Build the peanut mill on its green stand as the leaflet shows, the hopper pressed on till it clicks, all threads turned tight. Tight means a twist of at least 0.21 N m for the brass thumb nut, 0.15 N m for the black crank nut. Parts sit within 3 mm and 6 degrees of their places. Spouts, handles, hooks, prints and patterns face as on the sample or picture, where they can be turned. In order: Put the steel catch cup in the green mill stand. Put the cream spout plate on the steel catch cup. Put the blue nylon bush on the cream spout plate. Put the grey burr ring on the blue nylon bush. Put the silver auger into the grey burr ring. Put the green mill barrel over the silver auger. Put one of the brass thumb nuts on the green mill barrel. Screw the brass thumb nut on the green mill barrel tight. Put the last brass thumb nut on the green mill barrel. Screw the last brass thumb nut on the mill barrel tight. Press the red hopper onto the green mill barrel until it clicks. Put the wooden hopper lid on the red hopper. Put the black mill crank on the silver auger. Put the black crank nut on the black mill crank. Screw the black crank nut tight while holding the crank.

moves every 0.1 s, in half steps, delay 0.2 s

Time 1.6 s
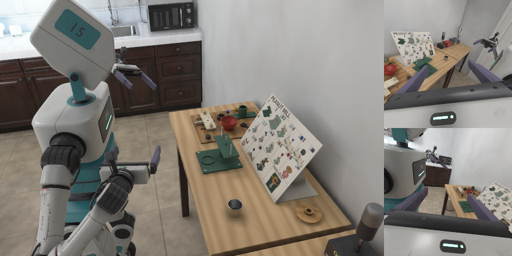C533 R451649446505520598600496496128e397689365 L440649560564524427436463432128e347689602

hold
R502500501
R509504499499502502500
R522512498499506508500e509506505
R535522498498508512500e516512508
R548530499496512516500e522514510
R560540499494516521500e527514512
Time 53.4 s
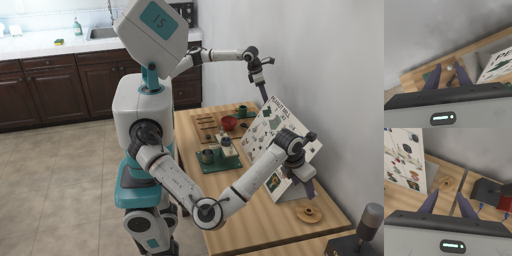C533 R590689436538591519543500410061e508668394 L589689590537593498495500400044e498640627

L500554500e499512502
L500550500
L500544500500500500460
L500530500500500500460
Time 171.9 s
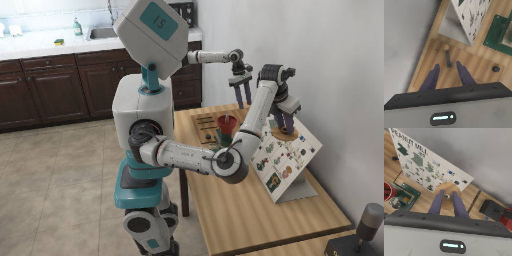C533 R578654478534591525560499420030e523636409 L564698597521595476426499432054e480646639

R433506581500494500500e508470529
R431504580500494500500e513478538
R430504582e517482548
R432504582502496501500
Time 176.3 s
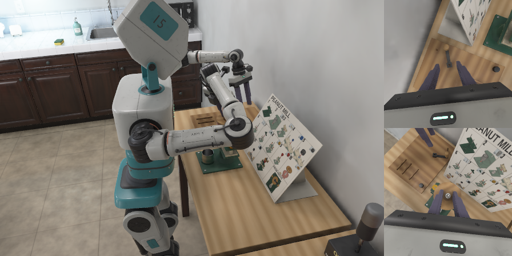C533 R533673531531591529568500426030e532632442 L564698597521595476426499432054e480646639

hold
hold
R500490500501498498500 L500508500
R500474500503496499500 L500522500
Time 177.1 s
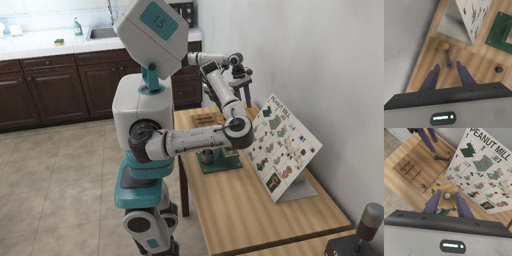C533 R533668530531589533571501430046e532630440 L564705597521595476426499432054e480647639

R507474468517470494500 L500544500
R505480467518470492500 L500530500
R505484465518470492500 L500516500
R505486461517470494500 L500504500
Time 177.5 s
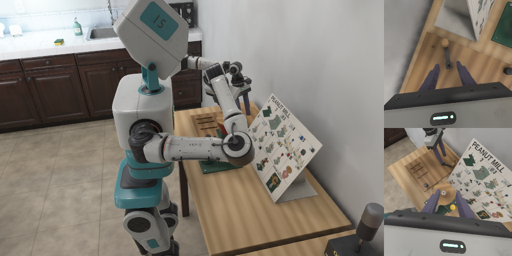C533 R535661524526583549584505446050e530635426 L563716597521595476426499432054e479651639

R505488457516470493500
R506488453516470492500
R506488453518468492500
R505490457518468492500
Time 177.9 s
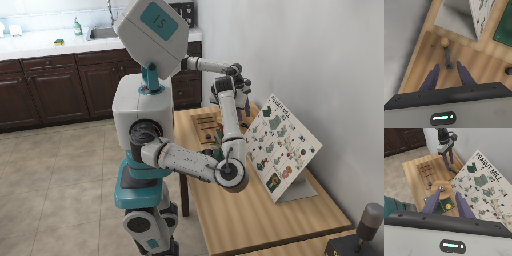C533 R536658514517573567595505470050e522649406 L563717597521595476426499432054e479651639

R503490460518470492500
R502492464516470493500
R503492467514474493500
R505494467511480494500
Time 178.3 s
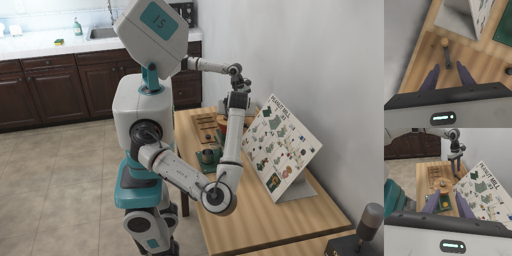C533 R537655506505563577600503491050e515656397 L563717597521595476426499432054e479651639

R504496469508486497500
R504496474
R502500484
R500504494
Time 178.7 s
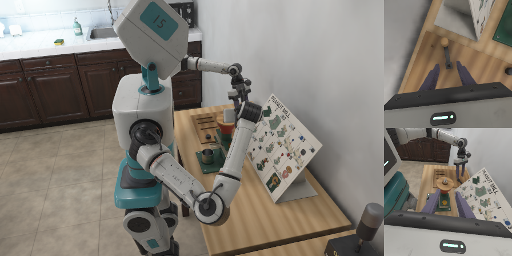C533 R537654499496557582600500505050e509661393 L563717597521595476426499432054e479651639

R501506498
hold
hold
hold
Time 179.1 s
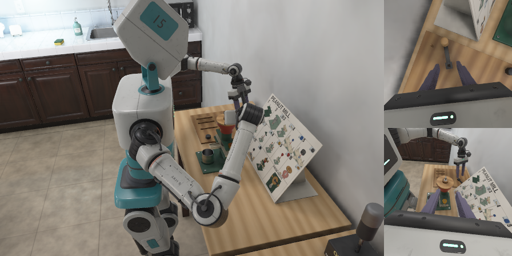C533 R538655497496557582600500505050e508662392 L563717597521595476426499432054e479651639

L499516497500498500500
L500532496500494500500
L499542497e503504499
L499540497500498500460
L500528500500500500460
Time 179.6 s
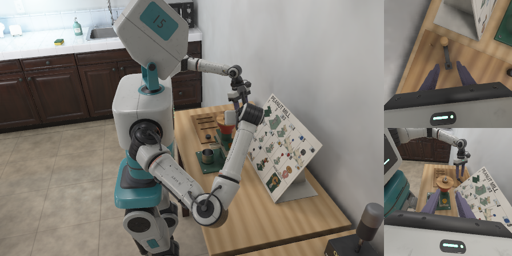C533 R538655497496557582600500505050e508662392 L563720596521595477428499431054e479652639

L500518500500500500460
L500508500500500500460
L498502499500500500469
hold
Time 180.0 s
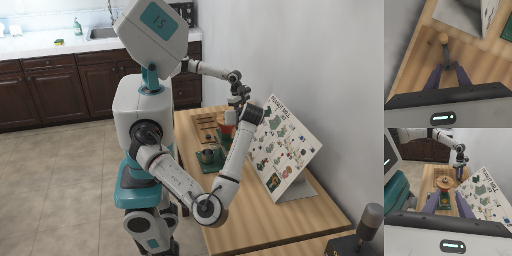C533 R538655497496557582600500505050e508662392 L563727596521595477428499430025e479653639

L500502500
hold
hold
R500500500
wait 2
L500482500500502500500
L500460500
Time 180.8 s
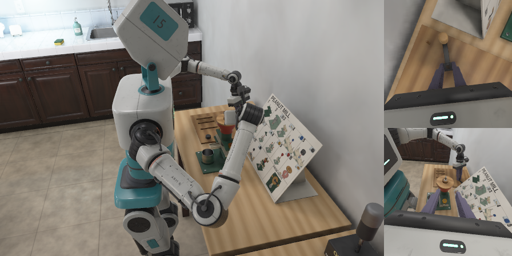C533 R538655497496557582600500505050e508662392 L563727596521595477428499430025e479653639

L503430499500506500500
L501410498500510500500
L501398498500514500500
L500396496500514500500
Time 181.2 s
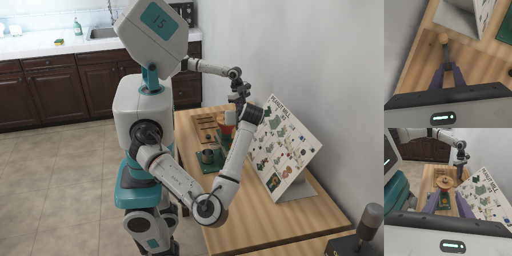C533 R538655497496557582600500505050e508662392 L563719596521595477427499432025e479651639

L495396485498514499500
L491400475498514499500
L484406461500516500500e517466490
L477416445500516500500e521466487
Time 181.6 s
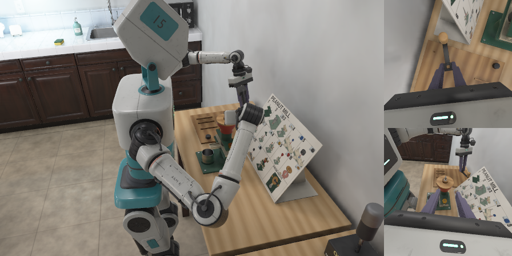C533 R538655497496557582600500505050e508662392 L563697594518595474420499440025e481645638

L470428431500516500500e519470486
L465442421499516502500e522472483
L462452413499514502500e525476482
L461462411498514499500
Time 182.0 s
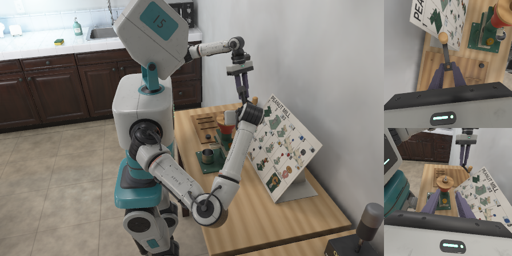C533 R538655497496557582600500505050e508662392 L558678583515595473413500450025e485639636

L459466410498514499500
L460466408497514501500
L458466407497514501500
R500500500 L458466407497514501500
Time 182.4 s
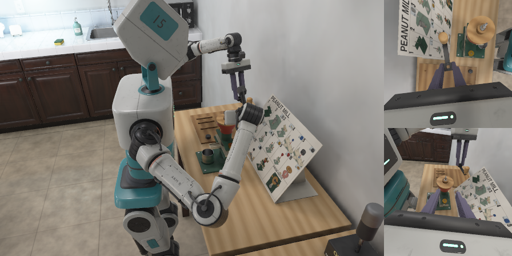C533 R538655497496557582600500505050e508662392 L549669564512595471408500460025e491634631

L460468408500514500500e534464458
L460472408500516500500
L463480416497514501500
L470490431497510501500
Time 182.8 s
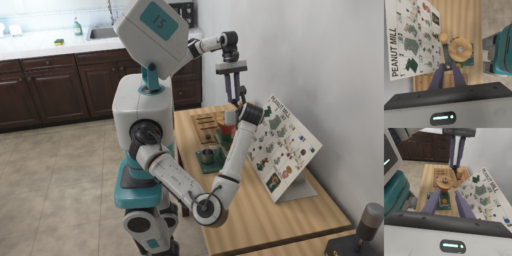C533 R538655498496557582600500505050e508662392 L540662544509595470405499470025e499627623

L481502458
L491512479
L496510494
hold
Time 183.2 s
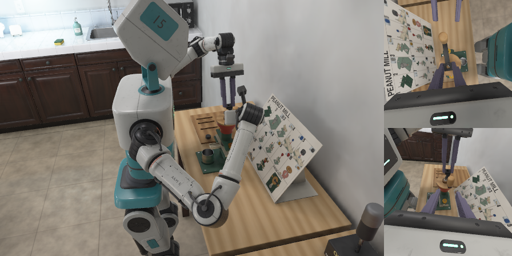C533 R538655497496557582600500505050e508662392 L533659529506595470403499477025e504623615

hold
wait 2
L499502502
L497504503499498497500
L497508503
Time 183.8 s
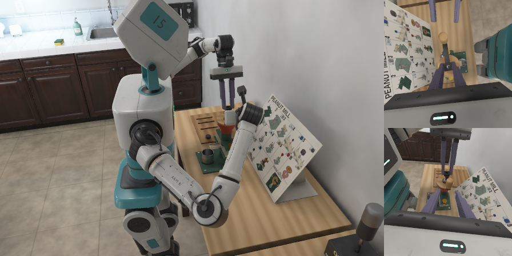C533 R538655497496557582600500505050e508662392 L533661528506595469403499477025e505624615

L499508502
L500510500
L500510500
L500510500
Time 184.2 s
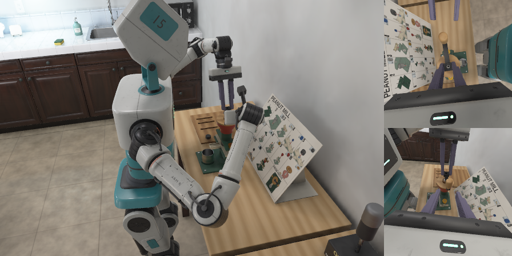C533 R538655498496557582600500505050e508662392 L532662529507595469403500476025e504624616

L500510500
L500510500
L500510500
L500510500
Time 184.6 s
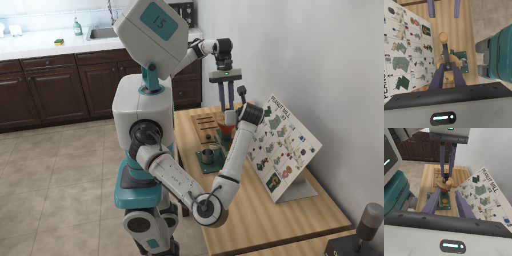C533 R538655498496557582600500505050e508662392 L532665529507595469403500476025e504626617

L500510500
L500510500
L500510500
L500510500
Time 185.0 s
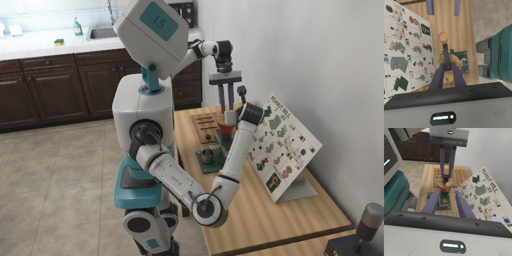C533 R538655497496557582600500505050e508662392 L532667529507595469403500476025e504627617

L500510500
L500508500
hold
hold
